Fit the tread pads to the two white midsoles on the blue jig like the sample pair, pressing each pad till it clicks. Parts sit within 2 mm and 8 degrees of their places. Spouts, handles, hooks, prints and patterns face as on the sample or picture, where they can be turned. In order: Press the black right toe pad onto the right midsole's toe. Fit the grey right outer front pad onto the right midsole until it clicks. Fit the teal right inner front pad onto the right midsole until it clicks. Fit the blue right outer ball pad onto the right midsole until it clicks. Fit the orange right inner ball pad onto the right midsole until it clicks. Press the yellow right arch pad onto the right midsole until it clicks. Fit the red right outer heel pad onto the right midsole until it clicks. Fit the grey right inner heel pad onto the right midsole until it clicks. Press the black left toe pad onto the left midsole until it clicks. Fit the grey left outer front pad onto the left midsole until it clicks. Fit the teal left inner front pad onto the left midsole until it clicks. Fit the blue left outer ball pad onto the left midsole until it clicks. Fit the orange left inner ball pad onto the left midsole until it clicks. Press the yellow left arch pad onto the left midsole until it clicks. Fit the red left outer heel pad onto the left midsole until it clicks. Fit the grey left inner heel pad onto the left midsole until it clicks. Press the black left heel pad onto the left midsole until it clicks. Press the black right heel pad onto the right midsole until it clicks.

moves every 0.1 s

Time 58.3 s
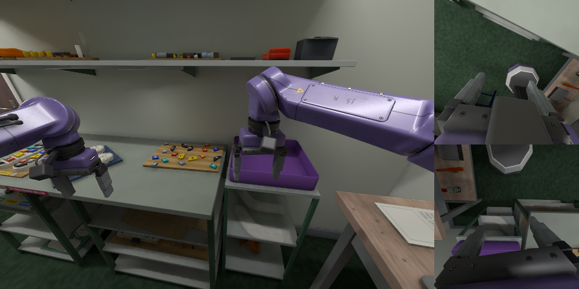C528 R522569338500600500400500496094e583529281 L409582335500600500600500505094e380542258 E497528

hold
R500497500 L500498500
R500491500e500491500 L500491500e500491500
R500482500e500482500 L500482500e500482500
R500473500e500474500 L500472500e501473500
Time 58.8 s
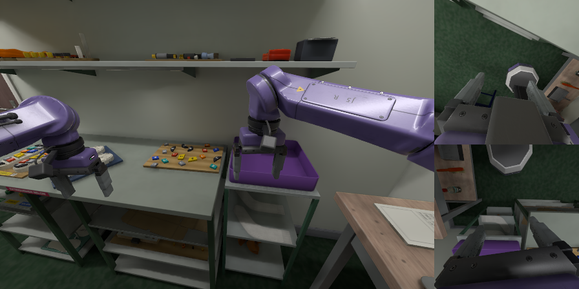C528 R522568338500600500400500496094e583529281 L409582335500600500600500505094e380542258 E497528

R500466499e498470499 L500466499e502469500
R500467500e499470499 L500467499e501470500
R500468500e499470499 L500469500e501470500
R500471500e500471500 L500471500e500471500
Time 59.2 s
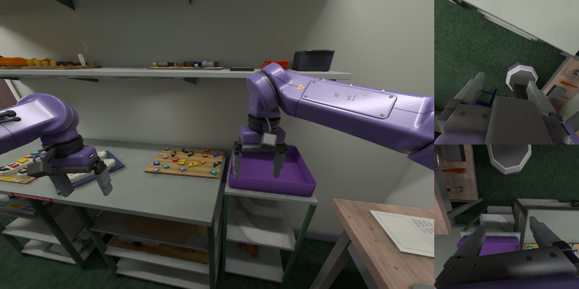C528 R522567338500600500400500496094e582528281 L409580335500600500600500505094e380541258 E497528

R500472500e501472500 L500472500e500471500
R501475500e502473501 L500474500e499473500
R501482500e503477501 L500481500e498478500
R500490500
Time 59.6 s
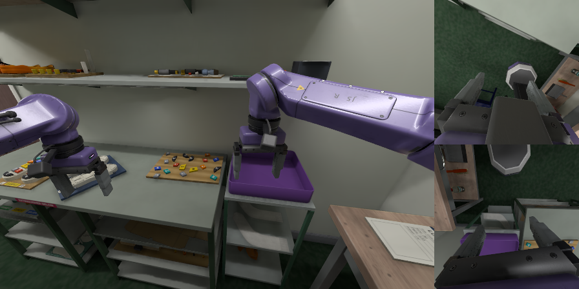C528 R523568338500600500400500496094e583529281 L409581335500600500600500505094e380542258 E497528

hold
hold
hold
hold
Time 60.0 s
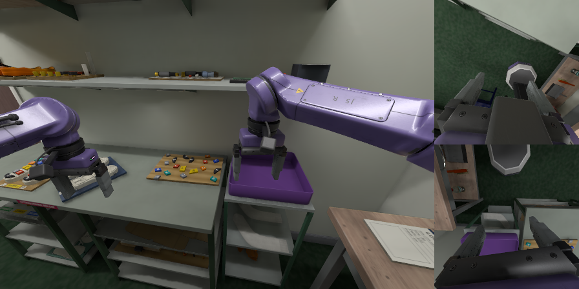C528 R522569338500600500400500496094e583529281 L409582335500600500600500505094e380542258 E497528

R501502499
R501506499
R500518499
R500530500
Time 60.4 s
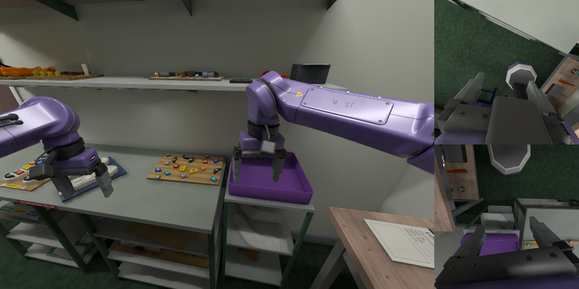C528 R522572338500600500400500496094e584530282 L409582335500600500600500505094e380542258 E497528

R500544500
R501554500
R501559499
R500560499
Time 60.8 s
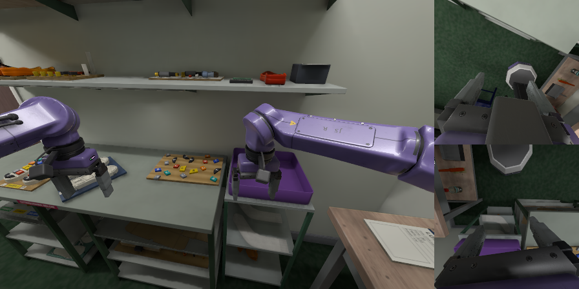C528 R523589338500600500400500496094e588535285 L409582335500600500600500505094e380542258 E497528

R500555499
R500548499
R500534499
R500521499
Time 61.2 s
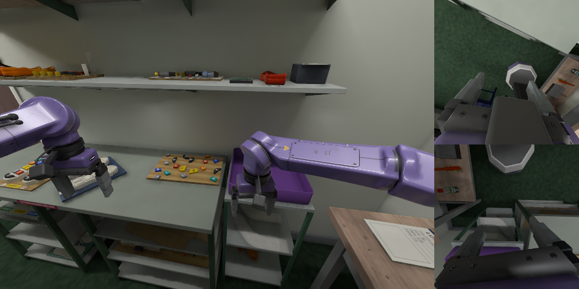C528 R523604337500600500400500496094e591541289 L409582335500600500600500505094e380542258 E497528

R500510499
hold
hold
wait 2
B500500505
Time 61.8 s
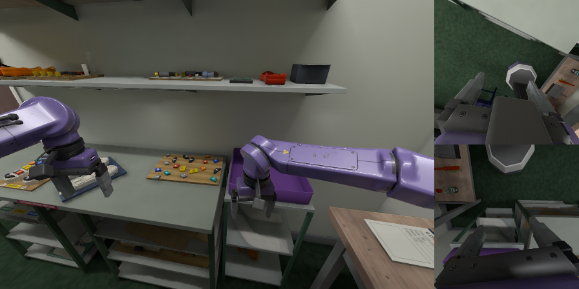C528 R523606337500600500400500496094e591542289 L409582335500600500600500505094e380542258 E497528

B500500514
B500500527
L499500499 B500500538
R498500500 L498500499 B500500548
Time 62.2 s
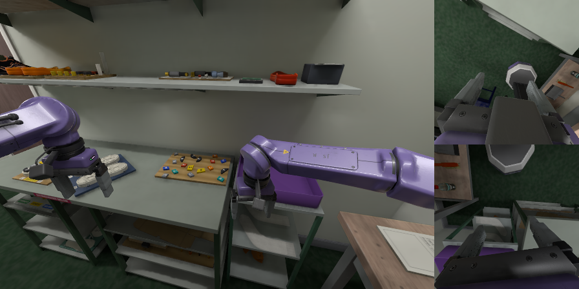C528 R522606337500600500400500496094e591542289 L409582335500600500600500505094e379542258 E497528

R498500500 B500500556
L499500499 B500500564
L499500499 B500500570
R499499500 B500500576
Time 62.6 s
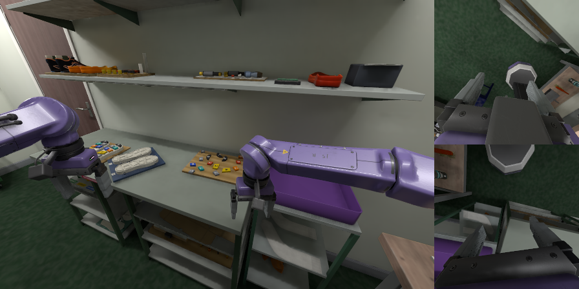C528 R522606337500600500400500496094e591542289 L408582335500600500600500505094e379542258 E497528

B500500581
B500500584
B500500585
R500500499 L500499499 B500500585
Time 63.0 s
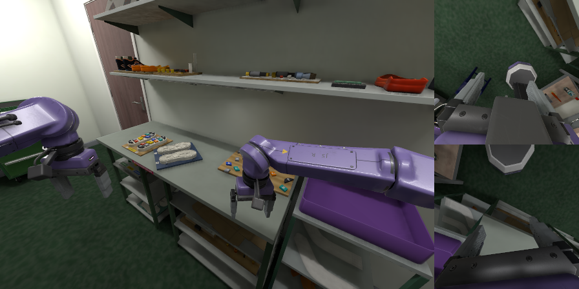C528 R522606337500600500400500496094e591542290 L408582335500600500600500505094e379542258 E497528

B500500584
B500500581
B500500576
B500500570
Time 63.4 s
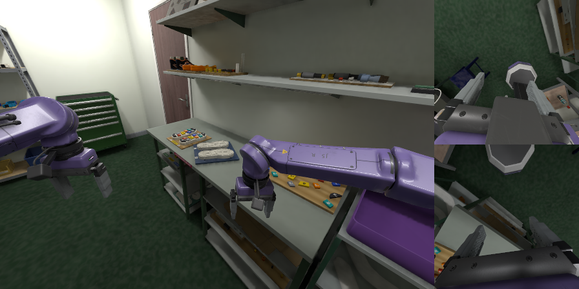C528 R522606337500600500400500496094e591542290 L408582335500600500600500505094e379542258 E497528

B500500563
B500500555
L501500500 B500500546
R501500500 L502500500 B500500536
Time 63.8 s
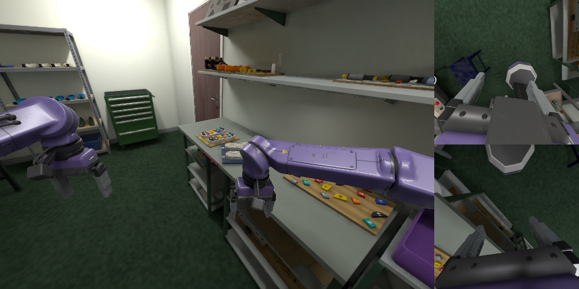C528 R522606337500600500400500496094e591542290 L408582335501600500600499505094e379542258 E497528

R502500500 B500500526
L502500501 B500500515
L502499501
R502500500
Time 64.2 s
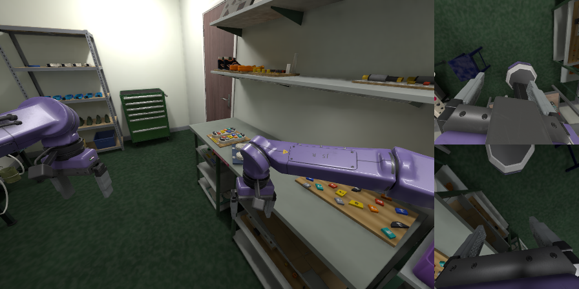C528 R523606337500600500400500496094e591542290 L409582335500600500600500505094e380542258 E497528

hold
hold
hold
hold
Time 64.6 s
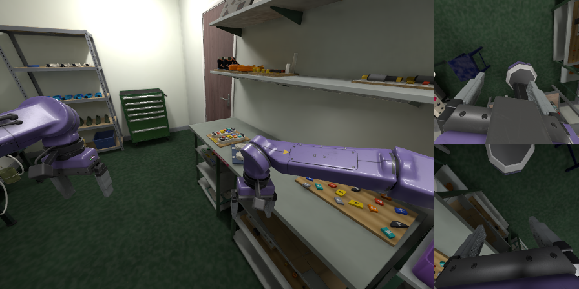C528 R523606337500600500400500496094e591542289 L409582335500600500600500505094e380542258 E497528

B501500500
B506500500
B513500501
B521500501
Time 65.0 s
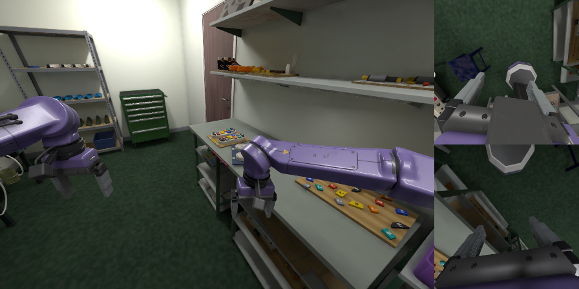C528 R523605338500600500400500496094e591542291 L409581336500600501600500505094e380542259 E497528

B529500501
B536500501
B543500501
B549500502
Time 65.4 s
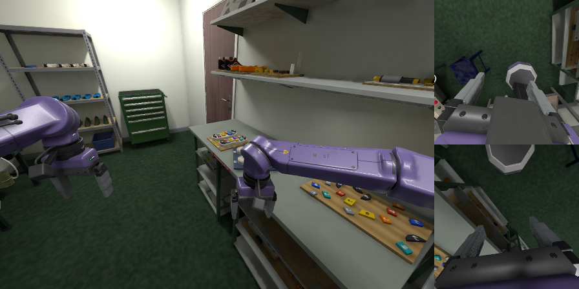C528 R523606338500600500400500496094e591542290 L409582335500600500600500505094e380542258 E497528

B555500502
B560500502
B565500502
B568500502
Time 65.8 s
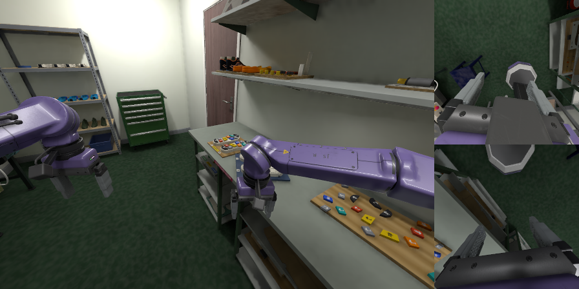C528 R523606338500600500400500496094e591542290 L409582335500600500600500505094e380542258 E497528

B571500503
B574500503
B576500503
B577500502
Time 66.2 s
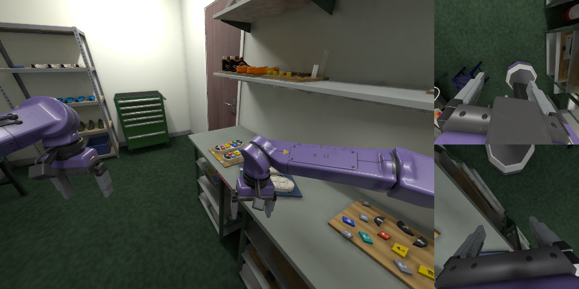C528 R523606338500600500400500496094e591542290 L409582335500600500600500505094e380542258 E497528

B577500502
B576500503
B574500503
B572500503
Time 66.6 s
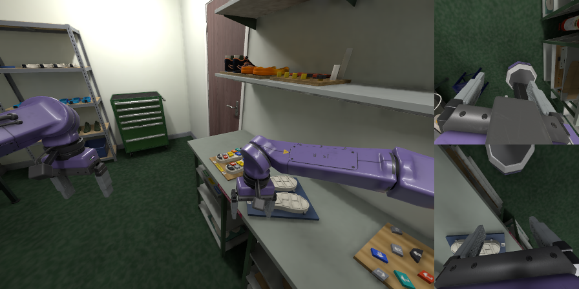C528 R523606337500600500400500496094e591542289 L409582335500600500600500505094e380542258 E497528

B569500502
B565500502
B561500502
B556500502
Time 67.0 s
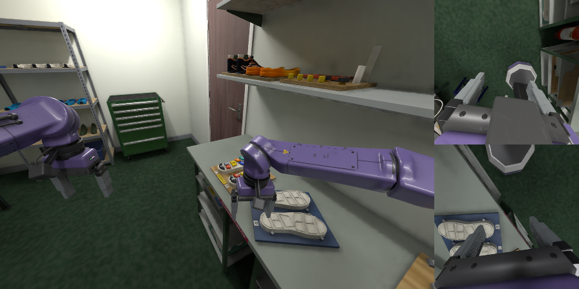C528 R523606337500600500400500496094e591542289 L409582335500600500600500505094e380542257 E497528

B550500502
B543500501
B536500501
B530500501
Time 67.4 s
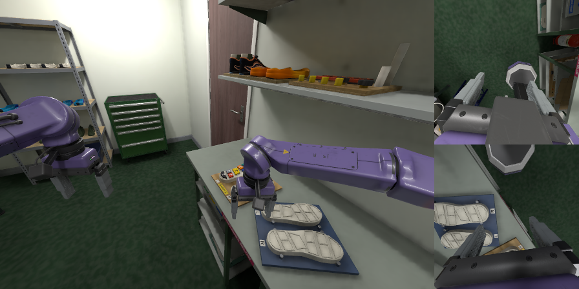C528 R523606337500600500400500496094e591542289 L409582335500600500600500505094e380542257 E497528

B522500501
B515500501
B507500500
B502500492
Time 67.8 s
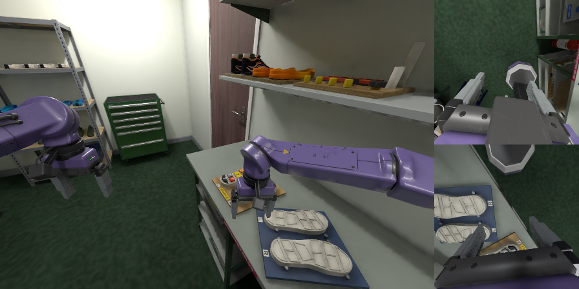C528 R523606337500600500400500496094e591542289 L409582335500600500600500505094e380542257 E497528

B499500476
L502499499 B499500457
R503500500 B500500442
B500500433
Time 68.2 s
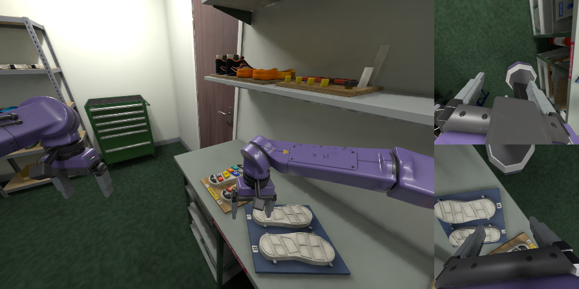C528 R523606338500600500400500496094e593542288 L409582335501600501600499505094e381542261 E497528

L502500502 B500500432
R501500499 B500500439
B500500452
B500500470
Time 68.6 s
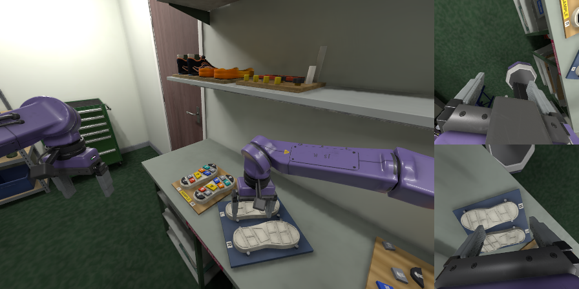C528 R523606337500600500400500496094e591542289 L409582336500600500600500505094e380542258 E497528

R498500500 L498500499
R497500501 L497500499
hold
hold
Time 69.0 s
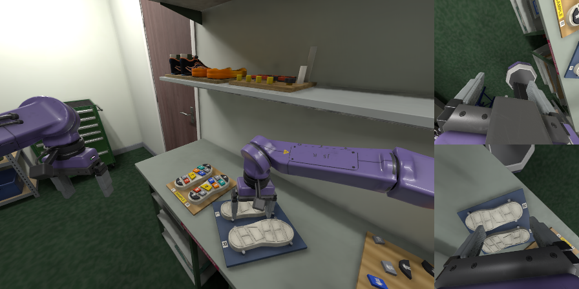C528 R523606337500600500400500496094e591542289 L409582335500600500600500505094e380542258 E497528

hold
hold
E496502
E478509
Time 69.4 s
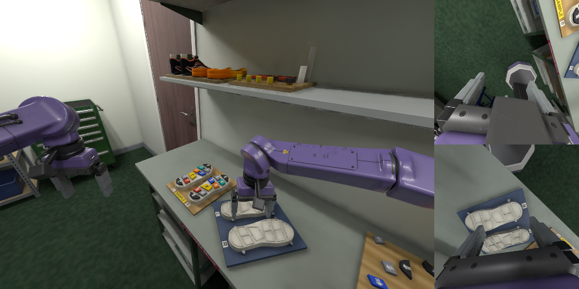C528 R522606338500600500400500495094e591542290 L408582335500600500600500505094e379542258 E497528

E448521
E412535
E383546
E366553
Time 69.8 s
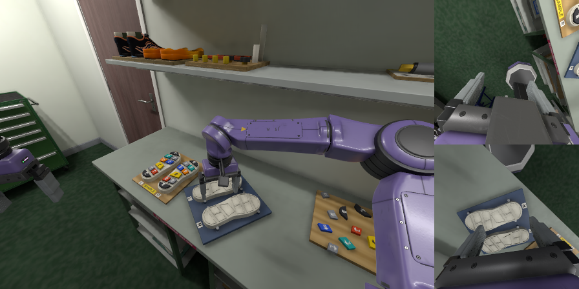C535 R491604341500600500405500468094e571540315 L383580307500600500594500533094e377540224 E481534

E365554
E380548
E409536
E445522
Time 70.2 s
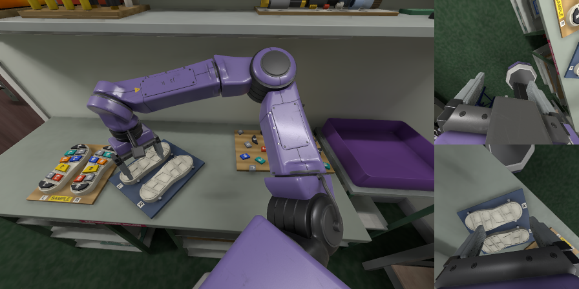C546 R438600326500600500434500425094e520536342 L360576243500600500566500575094e396536168 E451546

hold
hold
hold
hold
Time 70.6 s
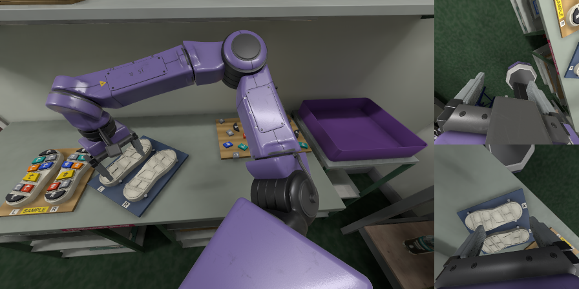C549 R429599321500600500441500419094e510536344 L360575230500600500558500581094e403535159 E446548

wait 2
R502500502500502500500
R505500504500505500500
R512500511500514500500
R519500518500523500460
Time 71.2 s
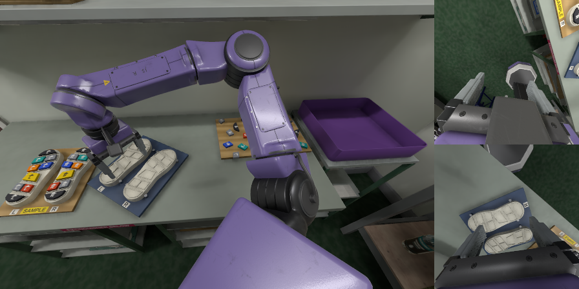C549 R432600323500600500435500424094e511536345 L360575230500600500558500581094e403535159 E446548

R527499525500533500460
R532500530500539500460
R536500533500543500472
R537500534500544500500
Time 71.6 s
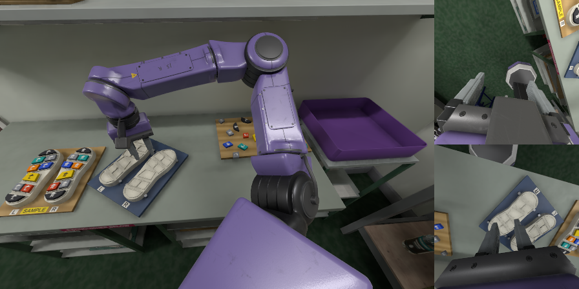C549 R441599332499600500409499459033e522538348 L360575230500600501558500581094e403535159 E446548

R537500534500544500500
R536500534500544500500
R536500534500544499500
R536500534500545499500
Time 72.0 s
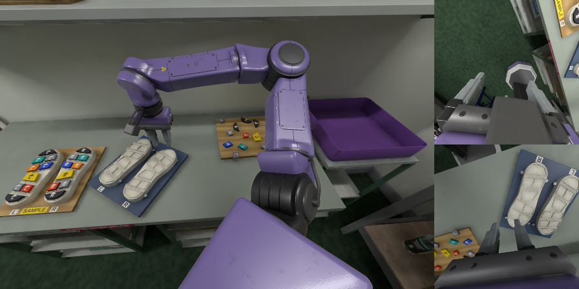C549 R453599343499600500400499507033e536542351 L360575230500600501558500581094e403535159 E446548

R537500534500545499500
R537500534500545499500
R537500534500544499500
R537500534500544499500
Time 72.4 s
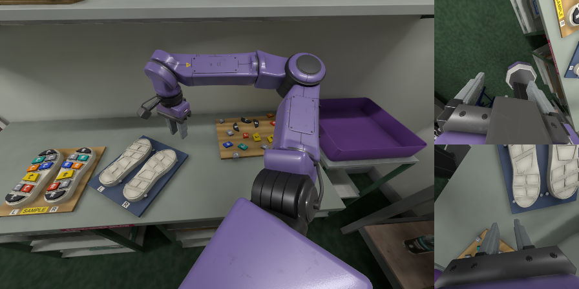C549 R465599354499600500416500554033e548548351 L360575230500600501558500581094e403535159 E446548

R536500534500544499500e530528500
R536499534501544499500e527535501
R536500534501545499500e525539501
R537500534501545499500e523538499
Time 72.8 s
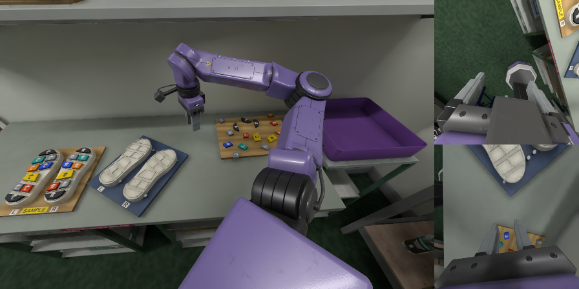C549 R477599365499600500452500588033e557559351 L360575230500600501558500581094e403536159 E446548

R537500535500545499500e519535498
R537500535500545500500e518531495
R537500535500545499500
R537501535500544499500
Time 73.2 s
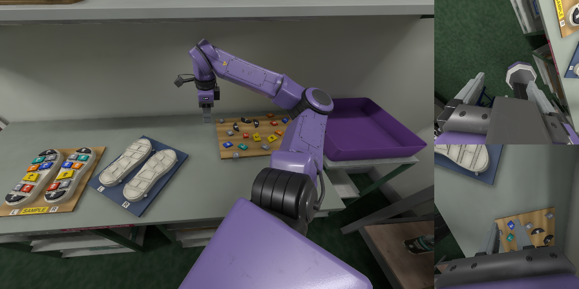C549 R488600376499600500500500600033e564570350 L360575230500600500558500581094e403536159 E446548

R537505534500544499500
R537511534501544499500
R537523534501545499500
R537533535501545499500
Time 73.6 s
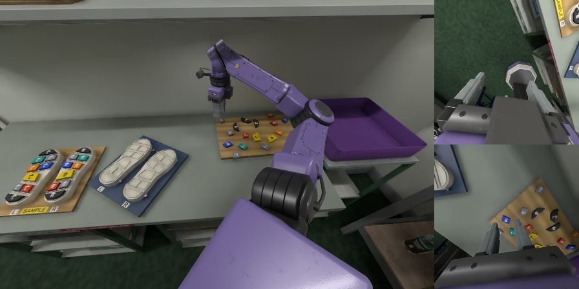C549 R500604387500600500548500588033e568578348 L360575230500600501558500581094e403535159 E446548

R538543535500545499500e513526489
R538547535500544499500e511525489
R537548534500543499500e510522489
R535545532501541500500e507520491
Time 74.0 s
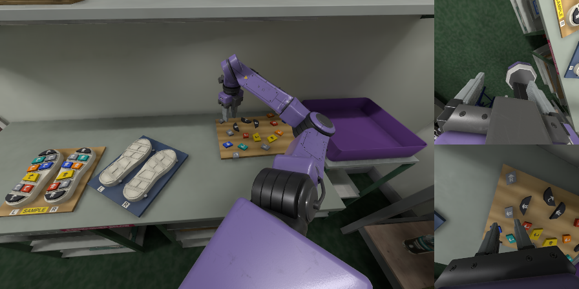C549 R512619398500600499584501554033e571587345 L360575230500600500558500581094e403536159 E446548

R531541529501537500500e506516492
R526536524501531500500e503515494
R519530518501523499500e501511496
R513524512501516499500
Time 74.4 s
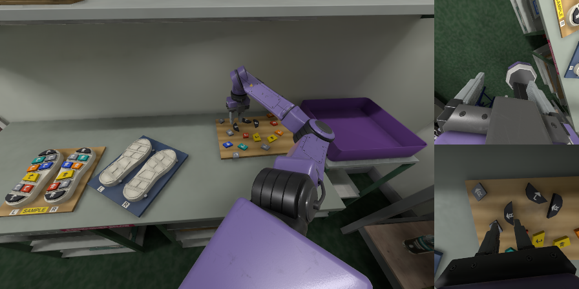C549 R520630405500600500597500523033e573592342 L360575230500600500558500581094e403536159 E446548

R507517507
R503512503
R501507501500501500500
hold
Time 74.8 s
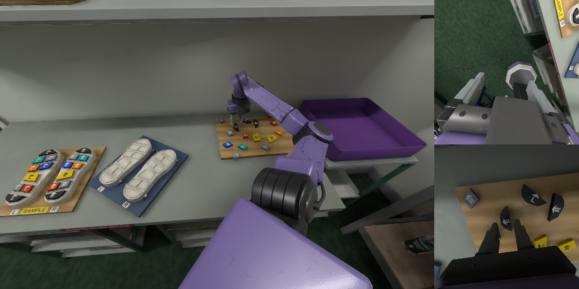C549 R521635407500600500598500518033e573593342 L360576230500600500558500581094e403536159 E446548

hold
hold
R500500500
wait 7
R499503500
R498508500
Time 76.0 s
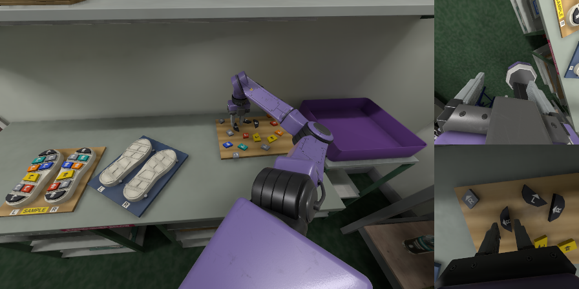C549 R521635407500600500598500518033e573594342 L360576230500600500558500581094e403536159 E446548

R498512500
R498515500
R498513500e501501499
R499509500500500500495e502496500
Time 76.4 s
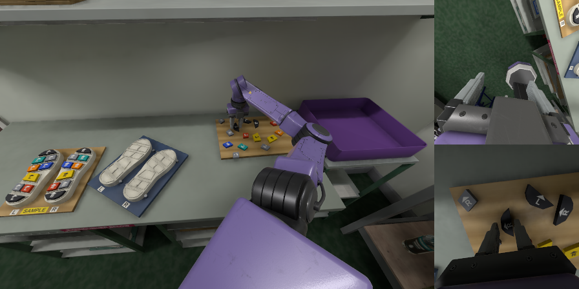C549 R520640407500600500598500518033e572595342 L360575230500600500558500581094e403536159 E446548

hold
R500501500
hold
R500500500500500500472
